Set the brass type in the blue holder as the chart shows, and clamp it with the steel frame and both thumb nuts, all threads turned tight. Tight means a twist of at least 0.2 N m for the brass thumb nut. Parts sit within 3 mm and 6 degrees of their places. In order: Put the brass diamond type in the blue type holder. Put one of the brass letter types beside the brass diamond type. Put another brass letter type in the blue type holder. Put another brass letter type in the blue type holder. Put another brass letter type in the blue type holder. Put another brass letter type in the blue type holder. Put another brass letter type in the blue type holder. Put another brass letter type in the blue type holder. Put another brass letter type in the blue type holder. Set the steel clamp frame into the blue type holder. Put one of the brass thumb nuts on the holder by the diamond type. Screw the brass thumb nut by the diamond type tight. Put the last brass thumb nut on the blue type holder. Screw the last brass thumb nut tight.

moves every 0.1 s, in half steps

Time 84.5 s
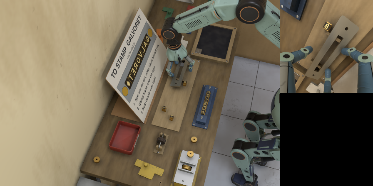C554 R537845535521598493407522529082t500452646i540529646m459528646e595737520

R502498499i507496500m494496500
R496498501501500502500i505494500m496495500
R489502505502500506500i503493500m497494500
R491508504500500507500i502493500m499495500
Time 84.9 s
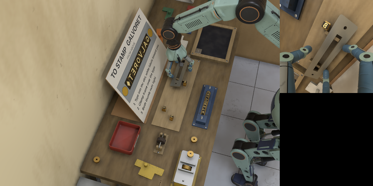C554 R536845535520598494407521529087t500451647i546526646m454525646e595737520

R494514502499500506500i498497500m503499500
Ri496501500m504501500
R498504501i495503500m504502500
Rm503502500
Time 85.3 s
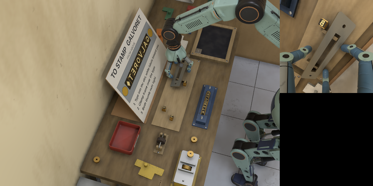C554 R535847535517598494406518529083t500451647i544524646m455523646e595738520

Rm503502500
R500498500t500506500i495497500m507499500
R500486500500500500500t500512500i490494500m511495500
R500470500t500512500i490494500m511494500
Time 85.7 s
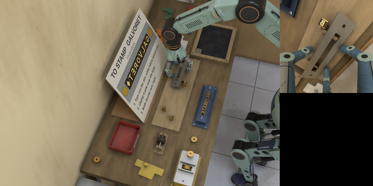C554 R535846536517598494406518529073t500456647i539522646m462523646e595737520

R496452501499500496500t500503500i495497500m505497500
R490448503497500490500t500511497i485492496m514492496
R488476504499500491500t500504499i496498499m504498499
R490510503t500512498i488493497m512493497
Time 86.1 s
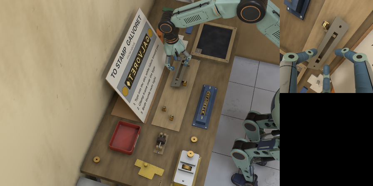C554 R534837536521598493407522529046t500467645i527515644m474515644e595737520

Rt500497501i505503502m495503502
Ri505503502m495503502
R500502500
Rt500497501
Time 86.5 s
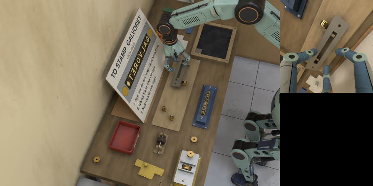C554 R533839536521597493407522529053t500465646i530518646m470517646e594738520

hold
hold
R500512500
R500524500
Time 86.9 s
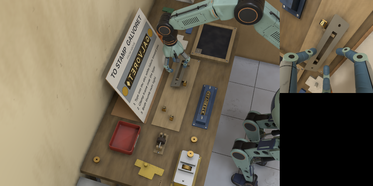C554 R533841536522597493407523529056t500464647i531518646m469518646e594739520

R500528500
R500524500
R504518499
R508512497
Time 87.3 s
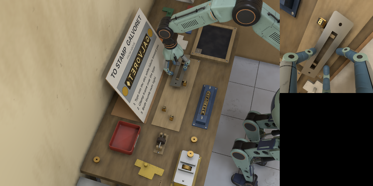C554 R533845536522597493407523529056t500463647i531518646m469518646e592741521

R514506495t500501500
R517502493
R520502493i500499500
R520502493m500497500
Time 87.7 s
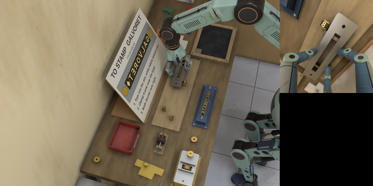C554 R536846535521598494407522529060t500465647i531524647m469524647e594739520

R515504494i500495500
Rt500501500i501492500m499493500
Rt500505499i497490499m504490499
Rt500508498i492487498m508488498
R510502497t500487500i491487497m509487497
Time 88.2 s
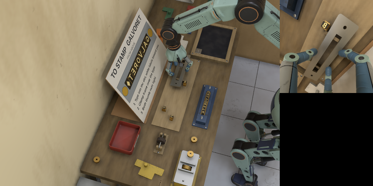C554 R536846535520598494407521529060t500466647i530526646m469526647e595738520

Rt500482500i493487497
Rt500480501m507488498
Rt500491500i495488498m506488498
Rt500502500m505488498
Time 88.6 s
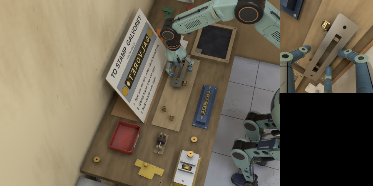C554 R536846535520598494407521529071t500447647i529525646m470525646e595738520

Rt500506500i496488499
hold
hold
hold
hold
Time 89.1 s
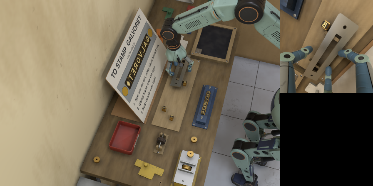C554 R536846535520598494407521529067t500453647i530525646m470525646e595738520

R509502496500500500500
R509502496502500506500
R509502496503500508500
R508502497503500508500
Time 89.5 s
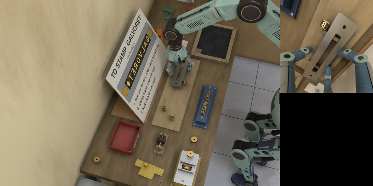C554 R536846535515599496406516529066t500453647i529524646m470523646e596736520

R506504498503500508500
R506502498502500506500
hold
R508502497500500500500
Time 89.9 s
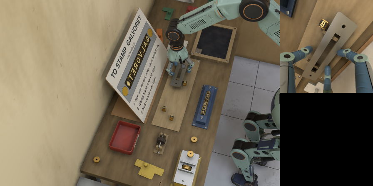C554 R535847535511599497405511530065t500453647i529522646m470522646e598734519

hold
hold
Rt500511499
Rt500513499
hold
